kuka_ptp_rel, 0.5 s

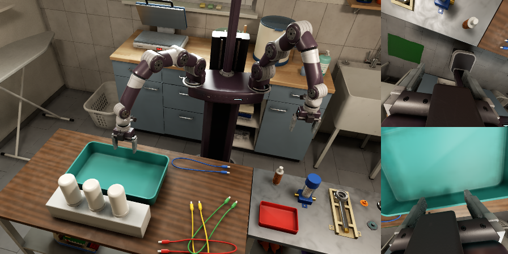R joints 39 54 13 73 9 32 -39, 476 -498 123, 15 -2 -99, -13 -99 0, 94. L joints 32 23 2 116 0 38 -32, 363 380 270, 0 0 -100, 0 -100 0, 94. Torso joints 827. Base. Camera 1420 -83 1148, -75 -6 -66, -11 99 3

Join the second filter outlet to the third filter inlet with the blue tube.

R: PTP_REL {A1 -0.02, A2 6.09, A3 1.13, A4 -3.70, A5 0.96, A6 -3.47, A7 -1.10}
